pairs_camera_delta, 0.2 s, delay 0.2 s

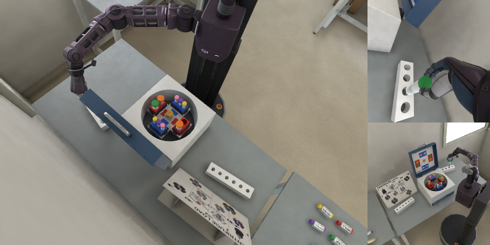R -477 -136 1104, -10 38 92, 7 92 -38, 27, tips 13 18 104, 20 57 106, 5 58 105, -8 34 48, -18 35 44. Base. Camera 1932, 10 -38 -92

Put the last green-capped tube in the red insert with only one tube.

position x=+2 y=-1 z=-6 grip=-15 thumb thumb_x=+2 thumb_y=+18 thumb_z=-4 index index_x=-1 index_y=-9 index_z=-2 middle middle_x=+0 middle_y=-8 middle_z=-3 ring ring_x=-1 ring_y=+1 ring_z=-1 little little_x=+0 little_y=+1 little_z=-1
